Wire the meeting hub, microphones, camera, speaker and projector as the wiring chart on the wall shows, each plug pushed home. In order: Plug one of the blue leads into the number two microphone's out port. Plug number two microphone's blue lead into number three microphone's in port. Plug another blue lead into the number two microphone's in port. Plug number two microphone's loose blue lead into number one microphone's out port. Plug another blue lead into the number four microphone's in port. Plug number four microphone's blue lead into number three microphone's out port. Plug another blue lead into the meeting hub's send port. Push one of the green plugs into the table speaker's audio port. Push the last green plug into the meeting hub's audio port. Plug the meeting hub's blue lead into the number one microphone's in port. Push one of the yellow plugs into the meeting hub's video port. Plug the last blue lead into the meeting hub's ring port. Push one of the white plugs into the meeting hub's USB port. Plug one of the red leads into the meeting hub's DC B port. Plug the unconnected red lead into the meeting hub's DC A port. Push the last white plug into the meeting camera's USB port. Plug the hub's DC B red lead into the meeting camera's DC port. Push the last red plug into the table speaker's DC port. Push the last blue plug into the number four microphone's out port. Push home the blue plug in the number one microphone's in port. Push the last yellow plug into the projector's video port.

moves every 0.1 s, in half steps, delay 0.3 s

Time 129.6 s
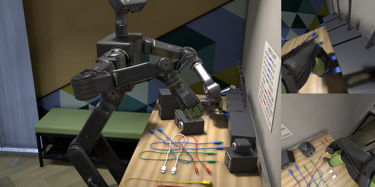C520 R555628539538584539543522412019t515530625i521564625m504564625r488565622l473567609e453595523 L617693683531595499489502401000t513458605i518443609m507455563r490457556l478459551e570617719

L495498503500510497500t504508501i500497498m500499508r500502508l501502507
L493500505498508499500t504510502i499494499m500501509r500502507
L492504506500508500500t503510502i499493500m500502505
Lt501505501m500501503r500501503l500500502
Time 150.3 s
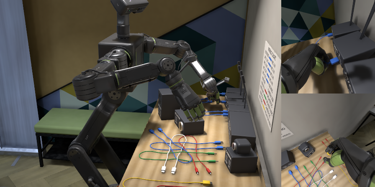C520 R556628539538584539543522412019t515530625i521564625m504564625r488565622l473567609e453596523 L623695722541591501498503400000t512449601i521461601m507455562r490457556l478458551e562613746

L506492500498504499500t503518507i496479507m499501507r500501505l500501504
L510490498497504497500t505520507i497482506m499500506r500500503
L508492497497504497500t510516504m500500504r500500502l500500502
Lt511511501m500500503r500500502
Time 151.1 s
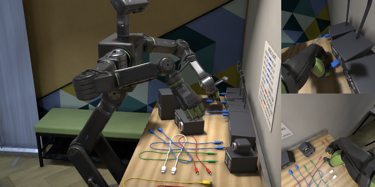C520 R556628539538584539543522412019t515530625i521564625m504564625r488565622l473567609e453596523 L623694722541591496487502401010t514472607i518438608m506456572r490460564l478460557e561612749

Lt508497498l501501501
Lt507497498
Lt507497499
hold
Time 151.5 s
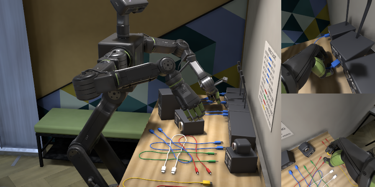C520 R556628539538584539543522412019t515530625i521564625m504564625r488565622l473567609e453596523 L623695722542591496487502401011t517473606i518438608m506456574r490460566l478460559e561612749

Lt506498500
Lt505499500
Lt501497502i500505500
L506492500t499497502
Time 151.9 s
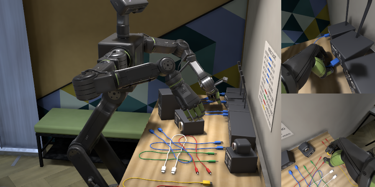C520 R556628539538584539543522412019t515530625i521564625m504564625r488565622l473567609e453596523 L623695722542591496487502401007t519469604i518438608m506456574r490460566l479461559e561612748

Lt499496502i500505500
Li501505500
Lt502497500i501505500
Lt503497499i501505499
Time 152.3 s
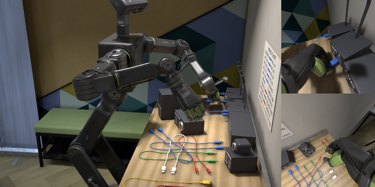C520 R556628539538584539543522412019t515530625i521564625m504564625r488565622l473567609e453596523 L623694722542591496487502401003t516467606i518442608m506456574r490460566l479461559e561612748

Lt503502499i501505499
Li501505499
Li500504499
Lt503496498i500502499
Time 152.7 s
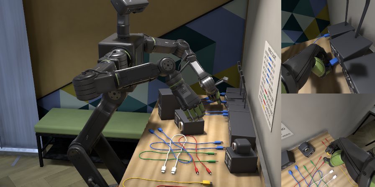C520 R556628539538584539543522412019t515530625i521564625m504564625r488565622l473567609e453596523 L623695722542591496487502401000t515465607i519447608m506456574r490460566l479461559e561612748

L500492500t504486494i501508494m500500498r500500498l500500498
L499492502t505479488i503514489m500500497r500500497
Lt505477486i504517486m500500497r500500497l501500497
L499494502t505478486i504518484m500500497r500500497
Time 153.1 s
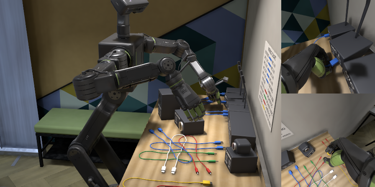C520 R556628539538584539543522412019t515530625i521564625m504564625r488565622l473567609e453596523 L623695722542591496487502401000t515466606i520452607m506456574r490460566l479461559e561612748

Lm500500497r500500497l501499498
Lt506478485i505519483m500500497r500500497l500500498
Lm500500497r500500497l500500498
Lt506478485m500500497r500500497l500500498
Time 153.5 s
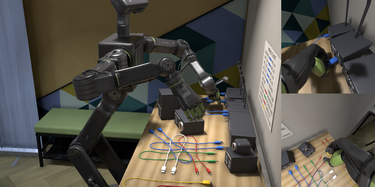C520 R556628539538584539543522412019t515530625i521564625m504564625r488565622l473567609e453596523 L623694722542591496488502401000t515461606i520452607m506456570r490460562l479461556e561612748

Li505519482m500500497l500499498
Lm500500497r500499498l500499498
Lr500499498l500499498
Lm500499498
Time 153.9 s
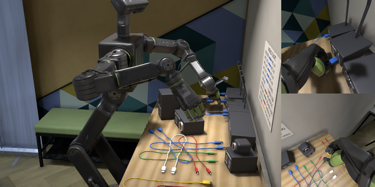C520 R556628539538584539543522412019t515530625i521564625m504564625r488565622l473567609e453596523 L623694722542591496488502401000t515461606i520452608m506456566r490460559l479460554e561611748

Lr499499499l500499499
hold
L500496503t508472477i507524474r499498499
L503494505t508470475i507525472
L507492504500498500500t508470474i507526471
L513492501500494500500
L515492497500494500500t510472475i507524472
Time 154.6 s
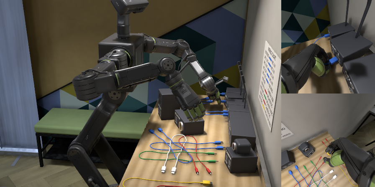C520 R556628539538584539543522412019t515530625i521564625m504564625r488565622l473567609e453596523 L624694722542591496488502401000t515460606i520452608m506455563r490458556l478458551e561611748

L516488490498494499500t511479483i505517483
L522486490498494499500
L526488488498494499500
L532488485498494499500t512480482i505517482
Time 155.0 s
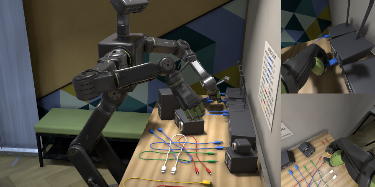C520 R556628540538584539543522412019t515530625i521564625m504564625r488565622l473567609e453596523 L625694723541591498491502400000t511451601i521460601m506455563r490457556l478458551e562612747

L537486485498494499500
L540486484t513481483
L540488484497502500500
L538488483497498500500t513484486i504516484
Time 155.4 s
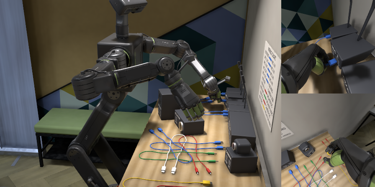C520 R555628540538584539543522412019t515530625i521564625m504564625r488565622l473567609e453596523 L625694723542591501496503400000t510448601i521460602m506455563r490457556l478458551e563612745

L538486483498490499500
L537488482497488500500
Lt513485487
hold
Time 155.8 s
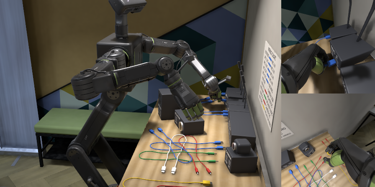C520 R555627540538584539543522412019t515530625i521564625m504564625r488565622l473567609e454596523 L626693723542591501497503400000t509445599i521461601m506455563r490457556l478458551e563612744

L506502500500500500500
hold
hold
hold
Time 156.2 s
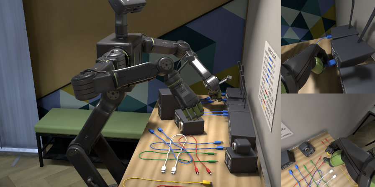C520 R555628540538584539543522412019t515530625i521564625m504564625r488565622l473567609e454596523 L626693723542591503501502400000t509444598i521461601m506454563r490457556l478458551e564613743

hold
L511496496
hold
L507498498
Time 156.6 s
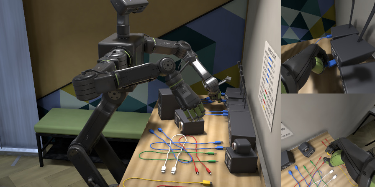C520 R556628539538584539542522412019t515530625i521564625m504564625r488565622l473567609e453596523 L625694723543590503501503400000t510445598i522462600m506455563r490457556l478458551e563613744

L504496498
L503496500
L501496498
L498496499
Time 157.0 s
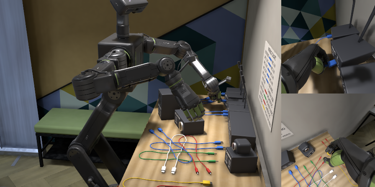C520 R556628539538584539543522412019t515530625i521564625m504564625r488565622l473567609e453596523 L625694723543590503501503400000t510445598i522463600m506455563r490457556l478458551e563613744

L498498499
hold
hold
hold
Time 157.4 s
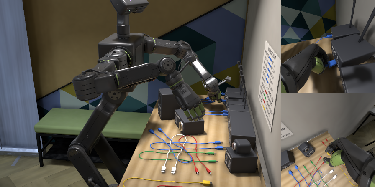C520 R556628539538584539543522412019t515530625i521564625m504564625r488565622l473567609e453596523 L625694723542590503501503400000t510445599i522463600m506455563r490457556l478458551e563613744

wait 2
L498494499499508502500i504513485
L498494499499514502500t510492494i502506493m500500502r500501502l500501501
L497496500499516502500t506508503i499489503m500503505r500501504l500501503
L497496500497514500500t507521507i497477507m500501507r501503507l501502507
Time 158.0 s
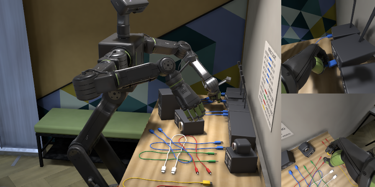C520 R556628539538584539543522412019t515530625i521564625m504564625r488565622l473567609e453596523 L625694723542591504502503400000t510445599i522463600m506455563r490457556l478458551e563613744

L493496496497512500500t507523508i496475508m500501506r500502507l501501504
L491494495496510502500t508522506i497481507m500500508r500501505
L494496495496506502500t508516503i498492502r500499503l500500502
L498494496t507510501m500500502r500500502
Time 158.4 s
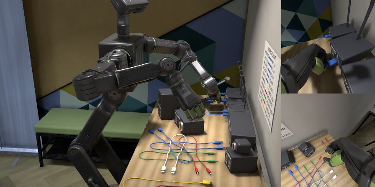C520 R556628539538584539543522412019t515530625i521564625m504564625r488565622l473567609e453596523 L625694722542591499492503400000t511451601i521456601m506457567r490459560l478460554e562612747

Lt506505500m500499501r500500501
Lt506502500l500500501
Lt505500499
Lt505499499
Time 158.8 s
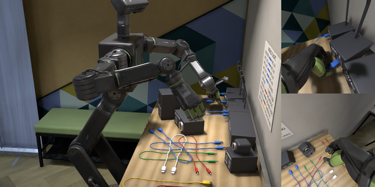C520 R556628539538584539543522412019t515530625i521564625m504564625r488565622l473567609e453596523 L623695722541591496487501401011t517473607i518438608m507457574r490460566l478460558e561612749

Lt504498499
Lt504497499l501501501
Lt502496499i501505500
Lt500495500
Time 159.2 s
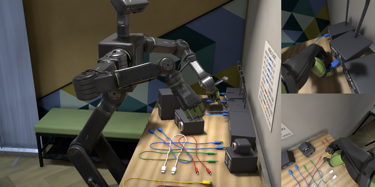C520 R556628539538584539543522412019t515530625i521564625m504564625r488565622l473567609e453596523 L623695722541591496487501401011t518473607i518438608m507456575r490460566l478460559e561612749

Lt500495500i501505500
Li500505500
Lt501496500i500505500
Lt502496500i501505500
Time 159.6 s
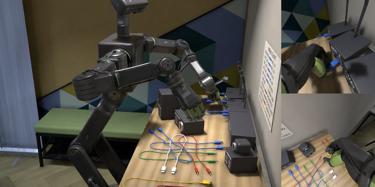C520 R556628539538584539543522412019t515530625i521564625m504564625r488565622l473567609e453596523 L623694721541591495487501401006t517470606i519441608m507456575r490460566l479461560e561612749

Lt502496499i501505499
Lt502495499i500505499
Lt502495499i500504499
Lt502495499
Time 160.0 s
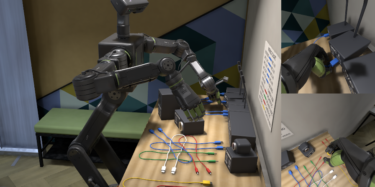C520 R556628539538584539543522412019t515530625i521564625m504564625r488565622l473567609e453596523 L623694721541591495487501401000t515467607i519447608m507456575r490460566l479461560e561612748

Lt502494499
L499496504t502494499
Lt502494499
Lt502493499
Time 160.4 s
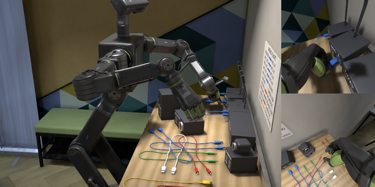C520 R556628539538584539543522412019t515530625i521564625m504564625r488565622l473567609e453596523 L623694721541591495487501401000t515464607i520451607m507456575r490460566l479461560e561612748

hold
Lt503493498
Lt503494498i500501499
Lt504491494i502507495m500500498r500500499l500500499
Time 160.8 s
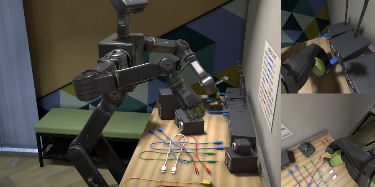C520 R556628539538584539543522412019t515530625i521564625m504564625r488565622l473567609e453596523 L623694721541591495487501401000t515461608i519450608m507456575r490460566l479461560e561612749

Lt505484489i503513490m500500497r500500497l500500498
L499496502t506477482i505520483m500500497l501500497
Lt506476481i505521481m500500497r500500497
Lt506477482m500500497r500500497l501499497
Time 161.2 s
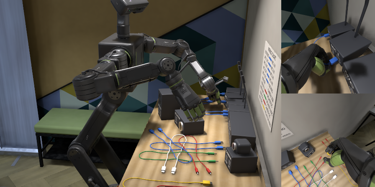C520 R556628539538584539543522412019t515530625i521564625m504564625r488565622l473567609e453596523 L623694721541591495487501401000t515459608i519449609m507456574r490460566l479461559e561612749

Lt507478483m500500497r500500497
Lt507478483m500500497r500500497l500500498
L497494503t509472475i507526474m500500497r500500497l500500498
L500494506t509471473i507527472m500500497l500500498
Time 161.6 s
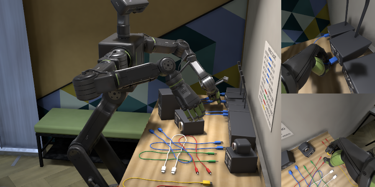C520 R556628539538584539543522412019t515530625i521564625m504564625r488565622l473567609e453596523 L623694721541591495487501401000t514457607i520450608m507456570r490460562l479461556e561612749

L505494507i507527471m500500497r500499498l500499498
L509494502500498500500t510471472m500500497r500499498l500499498
L511492499500494500500t511472473m500500497
L514490493498494499500t512478481i505519482r500499499l500499499
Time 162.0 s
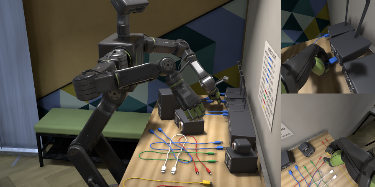C520 R556628539538584539543522412019t515530625i521564625m504564625r488565622l473567609e453596523 L624694722541591495487501401000t514456606i519450608m507455567r490460559l479460553e561612749

L518488492498494499500i505518482
L523488488498494499500t513478481r499498499l500499499
L526488488498494499500
L532486488498494499500t513478480m500500499
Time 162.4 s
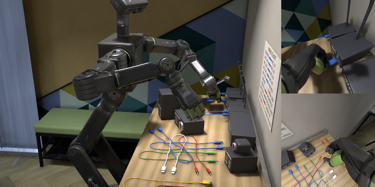C520 R556628540538584539543522412019t515530625i521564625m504564625r488565622l473567609e453596523 L625694723541591498491501400000t511449602i521459602m507455564r490459557l478459551e561612748

L537486485498494499500
L541486483498494499500t513480481
L541486483t514483484r500499500
L541488483498496499500t514484486
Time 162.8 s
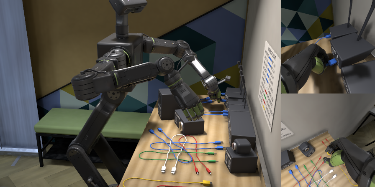C520 R555628540538584539543522412019t515530625i521564625m504564625r488565622l473567609e453596523 L625693723541591500496502400000t510445600i521459602m507455563r490458556l478458551e562612746

L541488483
L540488484497504500500
L542488486497506500500
L541488483497500500500
